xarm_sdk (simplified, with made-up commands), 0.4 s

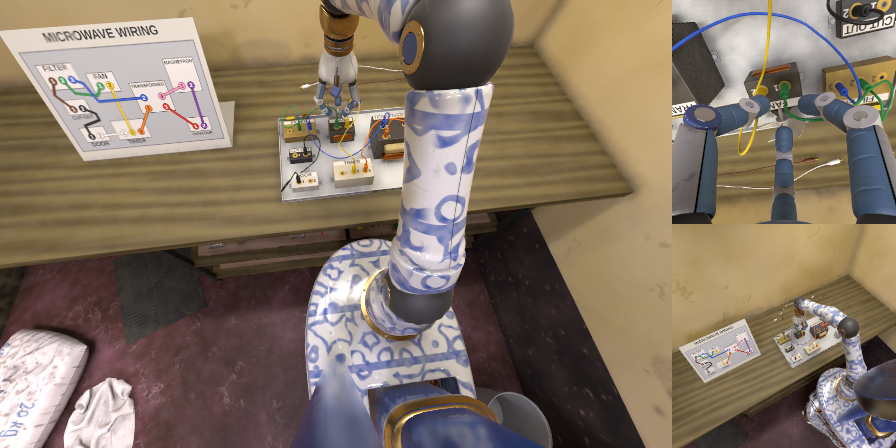R 545 74 967, 0 1 -100, 66 75 1, 30, tips 0 -23 146, 20 12 146, -19 11 146. Base. Head -7 66. Camera -1 144 1455, 41 -5 -91, -12 -99 0
arm.set_servo_cartesian([545.5, 73.8, 967.0, 179.6, -0.6, 139.0])
arm.set_gripper_position(178)
arm.move_thumb(0.0, -22.9, 146.4)
arm.move_index(20.0, 11.7, 146.4)
arm.move_middle(-19.4, 11.3, 146.2)
base.move(0.0, 0.0, 0.0)
head.move(-6.9, 65.9)

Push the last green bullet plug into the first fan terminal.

arm.set_servo_cartesian([545.7, 74.5, 939.8, 180.3, -0.6, 139.0])
arm.move_thumb(0.0, -23.0, 146.4)
arm.move_index(20.3, 11.7, 145.9)
arm.move_middle(-19.2, 11.4, 146.2)
base.move(0.0, 0.1, 0.0)
